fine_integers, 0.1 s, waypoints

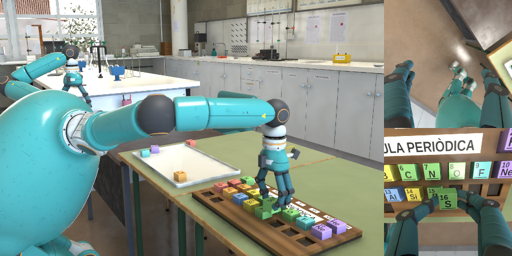R 445 -605 837, 1 1 -100, -2 -100 -1, 31, tips 0 -24 145, 12 23 146, -12 24 146. L 221 462 979, -1 1 -100, 69 -72 -1, 126, tips 0 75 145, 12 -74 147, -12 -74 147. Base. Camera -203 -1269 1251, 51 83 -23, 85 -53 -2
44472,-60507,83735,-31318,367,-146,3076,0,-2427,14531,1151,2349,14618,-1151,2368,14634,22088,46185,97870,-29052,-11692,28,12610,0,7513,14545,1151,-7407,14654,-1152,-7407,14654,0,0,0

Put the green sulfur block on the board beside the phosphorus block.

44253,-62354,82411,-31388,776,-171,1592,0,-2031,14440,1152,1967,14524,-1151,2173,14659,22103,46181,97833,-29028,-11618,3,12610,0,7515,14544,1152,-7407,14654,-1151,-7407,14654,-17,-7,0
